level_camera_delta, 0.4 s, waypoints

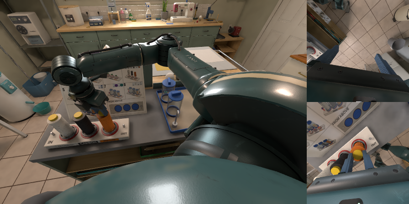R -213 361 299, 5 99 16, 95 0 -31, 29. L -509 197 -164, 0 100 0, -71 0 -71, 110. Base. Head -45 46. Camera 1403, 0 72 70, 100 0 0

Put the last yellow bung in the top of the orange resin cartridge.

R500501500500500501511 L501500500 B500500500 E500500
